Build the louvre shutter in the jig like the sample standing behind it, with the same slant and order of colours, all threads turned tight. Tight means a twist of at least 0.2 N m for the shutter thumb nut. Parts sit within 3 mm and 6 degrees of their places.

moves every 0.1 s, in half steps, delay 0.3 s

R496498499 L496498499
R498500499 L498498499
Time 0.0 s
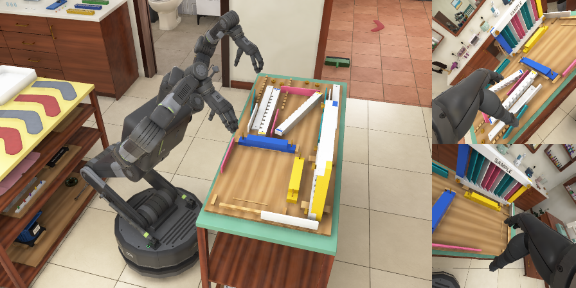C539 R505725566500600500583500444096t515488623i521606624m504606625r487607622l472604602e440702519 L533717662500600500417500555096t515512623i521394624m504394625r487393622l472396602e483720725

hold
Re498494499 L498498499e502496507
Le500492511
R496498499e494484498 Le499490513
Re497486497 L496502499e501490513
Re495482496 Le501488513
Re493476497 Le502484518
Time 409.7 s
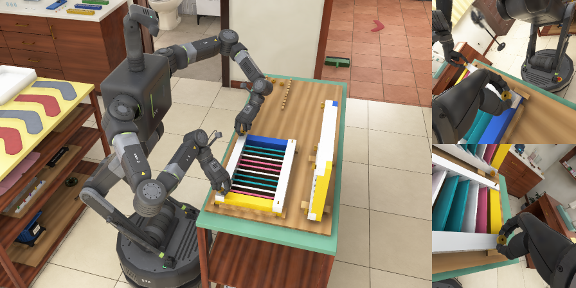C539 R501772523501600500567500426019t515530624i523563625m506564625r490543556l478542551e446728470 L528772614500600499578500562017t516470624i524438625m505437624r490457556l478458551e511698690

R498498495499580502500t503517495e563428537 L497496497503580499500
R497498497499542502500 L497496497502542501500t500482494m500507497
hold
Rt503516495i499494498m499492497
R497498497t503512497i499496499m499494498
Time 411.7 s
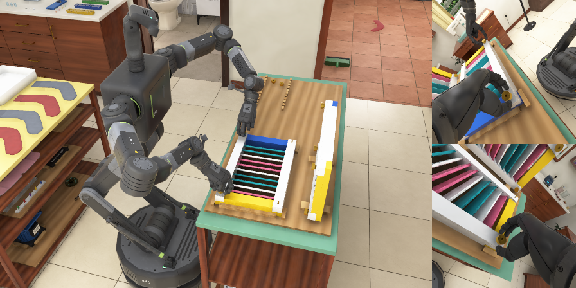C539 R501772523500600499598500481028t515524624i524567625m506568625r490542557l478541552e443697463 L528772614500600501525500597026t516474624i524432625m506433624r490458557l478459552e505696699

R500498500503440499500r500500502l500500503 L498498499498438499500t500501501r500500502e487498517
R497498501501442498500r500500502l500500502e498464506 L498500499500442500500r500500502l500501503
R500498500500442500500l500499502 L498500499500442500500r500500502
R502496501500448500500r500500502l501499502 L500496500500446500500r500500502
R501498498500454500500r500499501e519464512 L502498501498452499500r500500502l500499501
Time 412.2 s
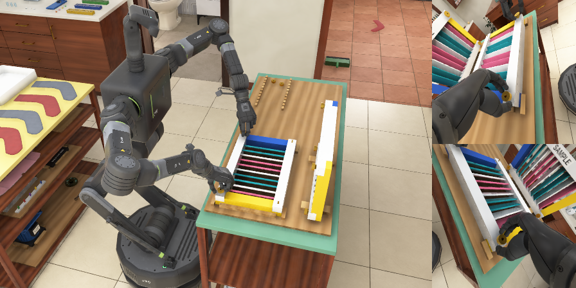C539 R501772522500600500592500539029t515524625i524568625m506569625r490541564l478540557e431692459 L527772614500600500468500595028t515475624i523431625m507432625r490459563l479462557e500690704

R501498498498456499500e509496504 L502498501500454500500
R501500498500454500500 L500498500500454500500r500501501
R498500499500452500500e495550490 L498500499500452500500
R497498501500438500500 L501498498500440500500
R497498501500424500500e510574495 L500498500500424500500
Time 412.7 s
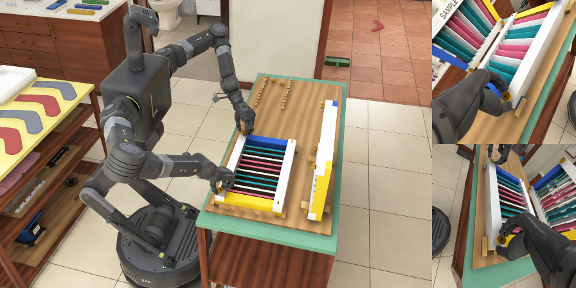C539 R501772522500600499568501573029t515524625i524568625m506569625r490540566l479539559e435683462 L527772614500600500431500573028t515475625i523431625m507432625r490459565l478461559e499696705

R499498502502410501500 L500498500500412500500
R498500499502396501500 L500500500500396500500e565522413
R502496501500384500500 L501498498500386500500
R499498502500378500500 L500500500502380501500e562530382
R499500502500378500500 L497502501502378501500e554516386
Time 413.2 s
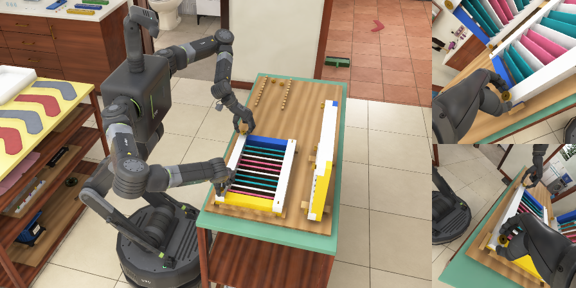C539 R501772522500600500513500599029t515524625i524568625m506569625r490540566l479539559e438697461 L528772614500600500402500520028t515475625i523431625m507432625r490460566l478461559e506701698

R497498501500378500500 L497500501502376501500e545480387
R497498501498392499500 L497496501502392501500e532458405
R497498501498432499500 L497496501502432501500
hold
hold
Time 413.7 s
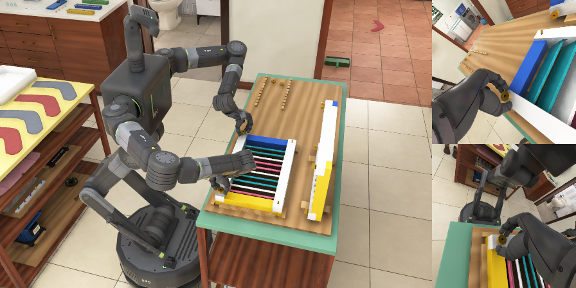C539 R502772523500600501423499563029t515524625i524568625m506569625r490540566l479539559e459700472 L528772614501600499432500427028t515475625i523431625m507432625r490460566l478461559e520704672

hold
hold
hold
hold
R499500497 L497498501
hold
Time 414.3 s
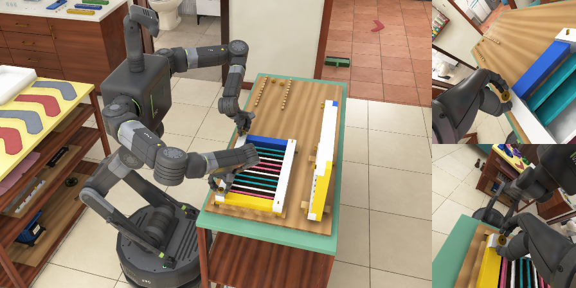C539 R501772522500600500412500547029t515524625i524568625m506569625r490540566l479539559e465699476 L528772614500600500447500415028t515475625i523431625m507432625r490460566l478461559e522701665

hold
hold
R497498501500506500500t500505500i500497500m500496500 L498498499500506500500t500495500i500504500m500504500
R497498501500512500500t500506500i500496500m500495500 L498498499500510500500t500494500i500505500m500505500
R498498499500514500500m500495500 L497498501500514500500t500494500i500505500m500505500e499486502
R498498499500520500500t500504500i500496500m500498500 L497498501500522500500t500497499i500501500m500502499
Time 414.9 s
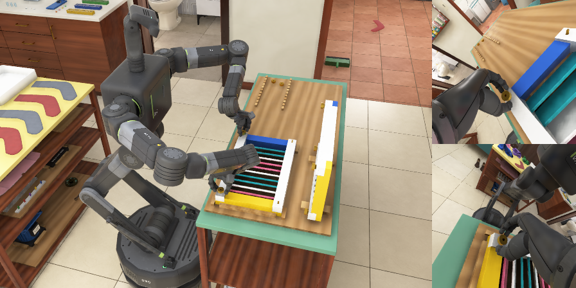C539 R502772522500600500412500547029t515525625i524568625m506569625r490540566l479539559e464699476 L528772614500600500447500415028t515475625i523432625m507432625r490460566l478461559e522701665

R498498499500554500500t501508497i499498499m500496498r500500499l500500499 L499498502500556500500t500491497i500503499m499505498r500499498l501500499
R498498499498592499500t502515495i499495498m500492496r500500497l500500497e439500458 L500498500500592500500t501484495i499506498m499507497r500500497l501500497
R498498499500616500500t502516495i499494498m500491496 L499498502500614500500r500500497
R499496502501620498500t502517495i499492498m500490496r500500497l501500497e408492448 L497498501498620499500t501482494i499507498m500508497r500500497l501500497e457466597
R500498500501622498500t502520493i498490497m499487495r500500497l501501497 L499498502498620499500t500481494r500500497l501499498
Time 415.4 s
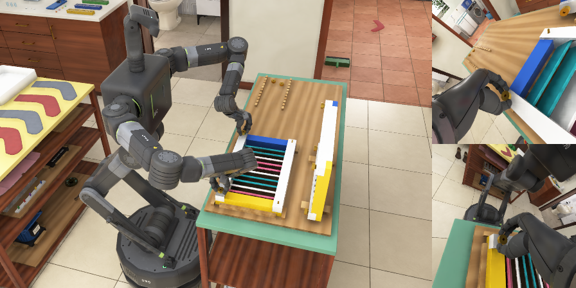C539 R501772522500600500429500570020t515530624i524564625m506566626r490540565l479539559e461700473 L528772614500600500425500434019t516471624i524436625m506436625r490460565l479461559e521698667

R500496500501618498500t503522491m499486494e411484464 L499496502498618499500t500482494r500500497l501499498
R502496501501604498500t502519493i498491497m499488495r500500497l500500498e430476476 L499496502499602497500m500509496r500500497l500500498
R503496499501586498500t502520493i498490497m500487495r499500497l500500498 L500496500499586497500t499483494m500508496l500500498
R503498499501574498500t501519493l500500498e469470492 L501498498498574499500r500499497l500500498
R503496499501568498500t501518494i498491498m500489496r500501498l500501498 L503496499499568502500t498488496i499505498m500507497l500499498
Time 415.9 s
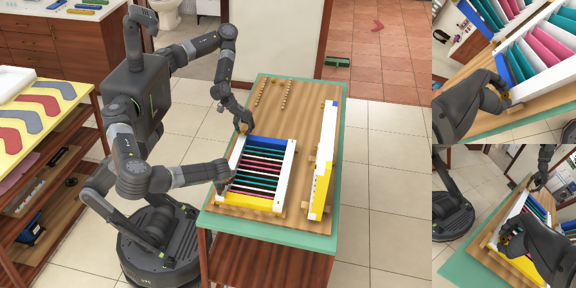C539 R501772522499600499521501598017t516532624i524564625m506566625r491540561l479540554e439698461 L527772614500600500404500528018t517469624i524436625m506436625r490460560l479460555e511691690

R501496498499560497500t500519493i498491497 L503496499500560500500t498489497m500506498
R501498498500552500500t500518494l500501499e496480499 L501496498500554500500t498488496r500499499l500499499e493462495
R501498498500550500500t500517494r499501499l500501499 L500496500500550500500t499484495i499506498m500508497l500499499
R501498496498550499500i499492497 L500496500500550500500t500480493i499508498m500510496r499499499
R501498496498548499500r499501499 L501496498500546500500t499486496i499505499m500507498r499499499
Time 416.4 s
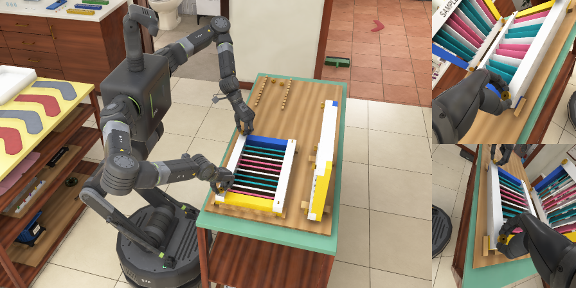C539 R501772522500600500572500569018t516532624i524564625m507565625r491541557l479540552e431692459 L527772614500600500436500577018t516470624i524437625m506436625r490459557l479459552e502686701

R501498496498546499500r500502499l500501500 L503496499498544499500t499484495i499506498m500508497r499499499
R501498496498544499500 L503496499498542499500t500482494i499507498m500509497r500499499e500514504
R501498496498544499500 L503498497501544498500t500480493m500510496
R503498497500542500500 L501498496500544500500t499479493i498509497m500510496e500550517
R503498497500550500500 L501496496500550500500t498480493e502564518
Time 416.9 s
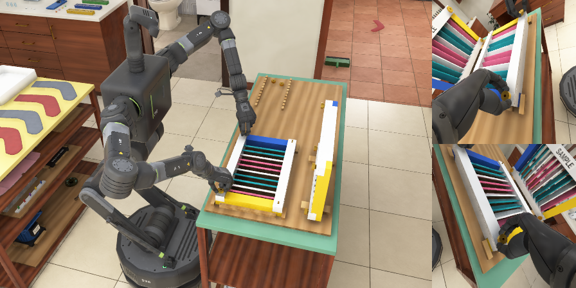C539 R501772523500600500594500535018t516532624i524564624m507565625r490542556l478542551e430694459 L527772614500600500471500596018t516470624i524437625m506436625r490458556l478458551e502679698

R502498494498568499500t500519493 L501496498500568500500i498507498m500509497e507576505
R502498494498584499500 L501496498500584500500t498481494i499507498
R502498494500600500500e590522534 L501496498500600500500m500508497
R502498494500612500500 L501496496500612500500t498482494
R502498494497618501500e613526562 L500498496500620500500t497484495i499507498
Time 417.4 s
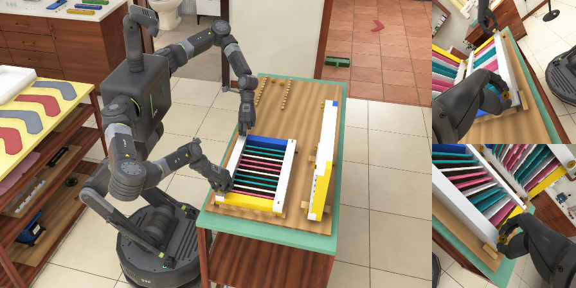C539 R501772523500600500599500490018t516532624i524564624m507565625r490543556l478542551e435699460 L527772614500600501517499599018t516470624i523437625m506436625r490457556l478458551e503691701

R500498496497620501500e605526568 L500498496502620501500
R500498496499622502500e597494571 L498496495502622501500t497485495i499506498m500508497
R498498495499620502500e585462569 L498496495502622501500
R498496495497590501500t501521493e558458550 L497496497502592501500
R496496494497546501500 L497496497502546501500t497486496
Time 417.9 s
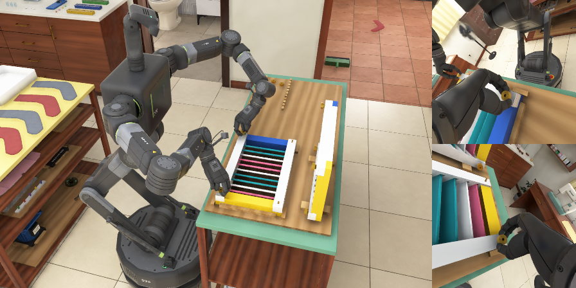C539 R502773523501600501549500413018t515531624i524563624m507564625r490543556l478542551e459705472 L528772614501600499590500543018t516469624i524437625m506436625r490457556l478458551e514697685

Lt497485495
Ri499495499 Li498507498
hold
R495498496499498502500t501514496i499496499m499494497 L496496499503498499500t498490497i499504499m500506498
R495498496499492502500t500503499i500499499m500498499 L496496499503494499500t500498500i500501500m500501500
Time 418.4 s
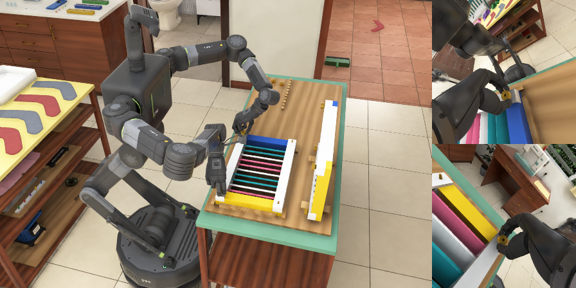C539 R502772523501600500500500400018t515530624i524562624m507564625r490543556l478542551e471700481 L528772614500600499600500494018t516469624i524437625m506435626r490457556l478458551e520697672

R495498496499476502500t500499500i500500499m500501500 L496498499503476499500t500501500i501500500m500499500
R495498496499442502500t500499500i500501500m500502500e480476480 L496498499500438500500t500501500i500499500m500499500
R495498496499410502500t500499500i500502500m500503500 L496498499500400500500t500502500i500498500m500498500
R494498498499392502500i500503500m500503500e443464453 L496498500500382500500t500502500i500498500m500497500e457502591
R494498500499388502500t499500499i500501500 L496498500500378500500t500502500i500498500m500497500
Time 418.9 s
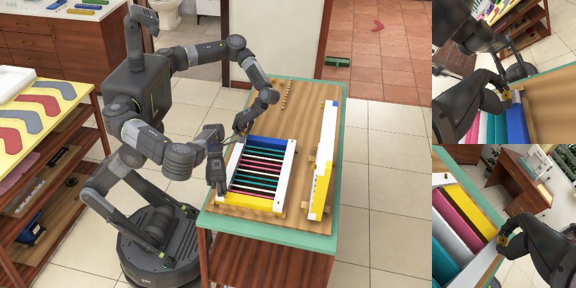C539 R502772522501600500511500401021t515527624i524562624m506564625r490543556l478542551e470700481 L528772614500600500600500505021t516471625i525435625m507434626r490457556l478458551e520697673

R494498498499386502500 L497498501500378500500t500502499i500499499e443490588
R494500498499390502500t499501499e395496439 L497498501500384500500
R496498499500406500500 L497498501500400500500t500501500r500501502l500501501
R496498499500420500500e409520459 L498498499498414499500i499499501r500502506l501503503
R498500499500428500500 L498498499498424499500t499500501r500501504l501502505
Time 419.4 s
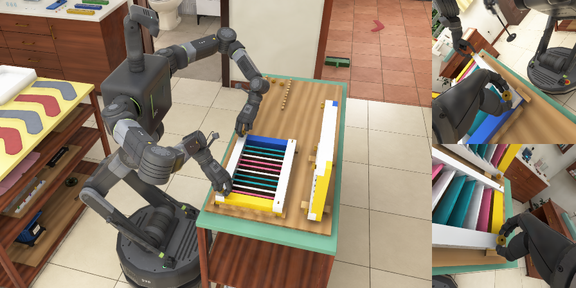C539 R502772522500600500585500447025t515526624i524564624m506568625r490543556l478542551e456692470 L528772614500600501550499587027t516474624i525433625m507431626r490457556l478458551e509697694

R498500499500434500500 L498498499498432499500m500500499r500501503
R498498499501440498500 L496496499499436502500r500501505l500500502
R497498501500444500500e474478495 L496498500499440502500l500500502
R497500501500446500500i500498499 L498498499500442500500r500500504e489518513
R498498499500450500500 L500498500500446500500l500500502
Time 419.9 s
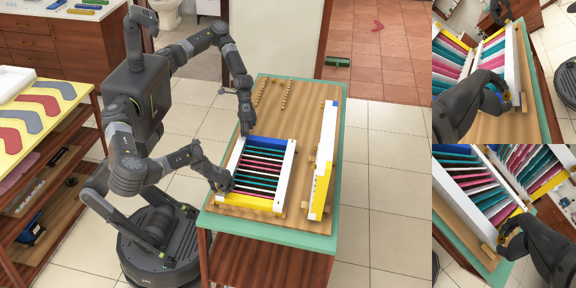C539 R502772522500600499600500509025t515527623i524565624m506568625r490543556l478542551e436694460 L528772614501600500483500598028t515475625i524432626m507431625r490459561l479461555e500692703

R498500499500456500500i500497499 L502500501500448500500
R498498499500458500500t500500501 L502498501500452500500r500500501l500500502
R497498501502458501500e522448515 L500498500501454498500
R498498499500460500500e527448519 L500498500501456498500l501500501
R501498496498460499500i499497500e519474512 L498498499500454500500e518512481
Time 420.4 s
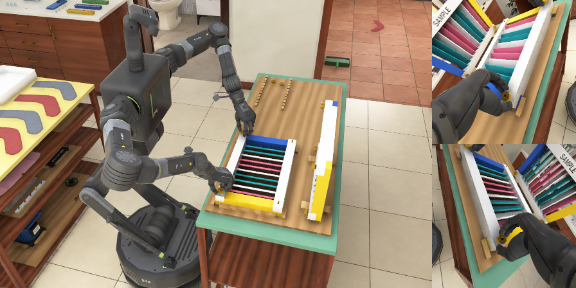C539 R501772522500600499587500549025t515527623i524565624m506568625r490543556l478542551e432688460 L527772614500600500440500580028t515475625i524432626m507431625r490460566l478461558e498695706

R501500498498460499500e500518496 L498498499498454499500
R498498499500458500500 L501496498498454499500
R496500499502456501500i499496499e487558484 L499498497500454500500
R496500499502456501500 L498498499502452501500
R496500499499448502500e502560494 L498500499502444501500e540508451
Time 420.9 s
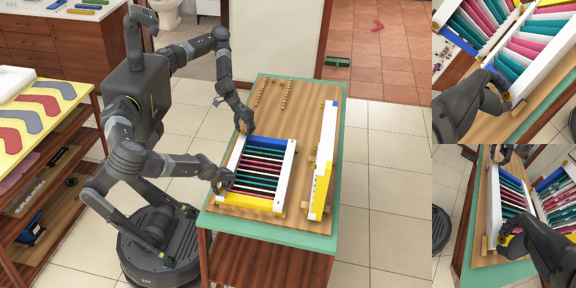C539 R502772522500600499566500575025t515526624i524565624m506568625r490543556l478542551e436681462 L528772614500600500414501551028t515475625i524432626m507431625r490460566l479461559e501699703

R496500500497424501500 L498500499500418500500
R494500498499400502500 L500500500500392500500e563524402
R496498499502388501500i499495498 L500498500500380500500
R498498499502388501500 L498498499502380501500e551510389
R498500499500388500500 L496500499501378503500e544476390
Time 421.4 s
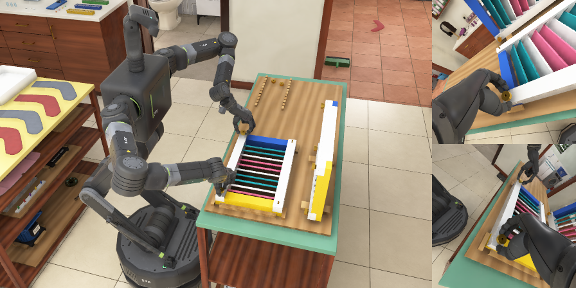C539 R502772522500600499521501598025t515526624i524565625m506568625r490543556l478542551e437695461 L528772614500600499400500498028t515475625i524432626m507431625r490460566l479461559e510702692

R498498499497388501500 L498496499502396501500e531454411
R498498499497388501500 L499496502502438501500
R498498499497404501500i500496499 L499498502502476501500
R498498499497442501500
L497498501
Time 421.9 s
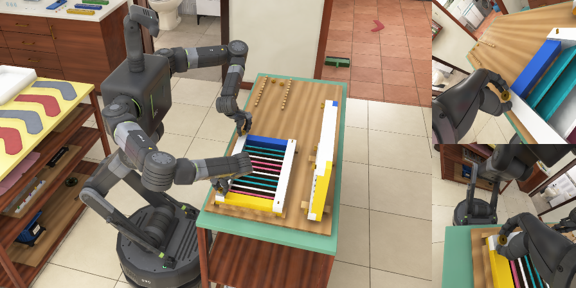C539 R502772522501600501433500574024t515526624i523564624m506568625r490543556l478542551e456698470 L528772614500600500444500417028t515475625i524432626m507431625r490460566l479461559e521702667

hold
hold
R500498500500506500500t500502500i500503502m500499501r500498507l501497507 L500498500500506500500t500497500i500502500m500501500
R500498500500512500500t500505500i500505502m500496500r500497510l501497509e495494496 L500498500500512500500t500494500i500505500m500505500
R500498500500516500500i500505501m500495500 L497498501500516500500i500506500
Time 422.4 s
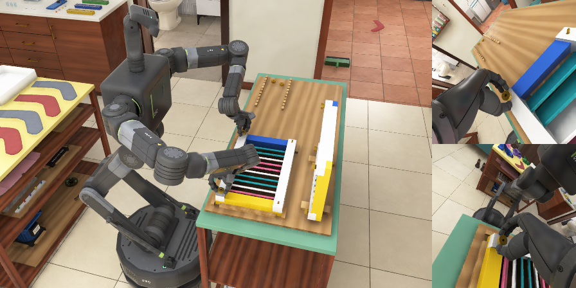C539 R501772522500600500411500546024t515526624i524562623m506568625r490543556l478542551e465699476 L527772614500600500448500415028t515475625i524432626m507431625r490460566l479461559e522701665

R498496499500522500500t500501499i500501500m500499499 L497498501498522499500m500505500e497486507
R497498501501554498500t501509497i499495499m500495498r500501500l500500499 L499498502498554499500t500494498i500503499m500501499
R497498501501592498500t502518494i499490498m499491496r500500497l501500497e436500454 L499498502500592500500t501485495i499507497m499505497r500500497l500500498
R496498499500614500500t503526490i498486496m499486494 L497498501500614500500t501481494i499507497m499506497e471468577
R498496499500620500500t503525491i499488497m499487495r500500497l501501497 L497498501501620498500r500500497l501500497
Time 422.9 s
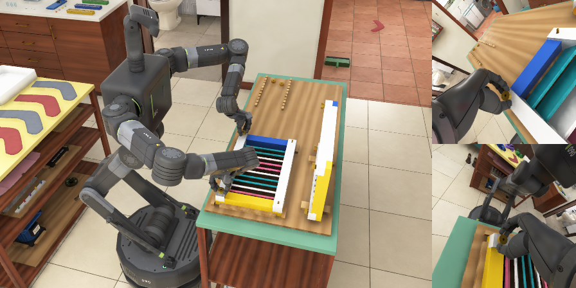C539 R502772522500600500419500558022t515529624i524567625m507567625r490540566l479539560e463699475 L528772614500600500436500423020t515471625i524436626m507435625r490460566l479461559e522700666

R500498500500620500500t504526490i498487496m500486494r500500497 L499498502499620497500t501480493i499509497m500508497r500500497e446470608
R500498500501616498500t504527489m500485494l500500498e410482462 L499496502498618499500t500479493r500500497l501499498
R500498500501602498500t503524490m499486494r500500497l500500498 L501496503498602499500t500480493r500500497l500500498
R500498500501584498500t503522491i498488496m499487495l500500498e450470485 L502496501498584499500r500500497l500500498
R503498499500574500500t502518494i498490497m499490496r500501497l500501498 L502496501498574499500l500500498
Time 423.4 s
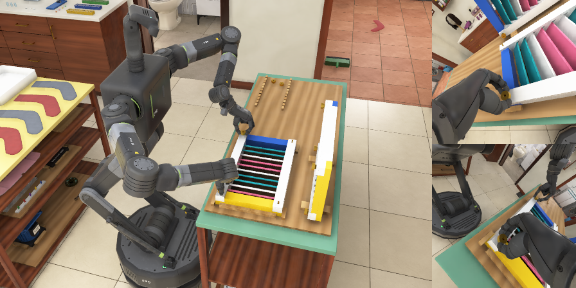C539 R501773522499600499503501600017t515533623i524564625m506565625r490540561l479540555e444698463 L527772614500600500400500509017t516469624i524437625m506436624r490460562l479461556e514692685

R503498499500566500500t501512496i499493498m500493498l500501498 L503496499498566499500t500481494i498508498r500499497l500499498
R501498498501558498500t500513496r500501498l500501498e492462503 L501498498498558499500
R501498498501552498500t499515495i499492497m500493497 L501496498500554500500t499485495i498507498m500506498l500499498
R500498500500550500500t499517494i498491497m500492496r499501499l500501499 L501498498500552500500t500483495m500507498r499499499
R501498498500552500500t500518494i498490497m500491496 L501498498500550500500t499489497i499505499m500504499r499499499l500499499e504464484
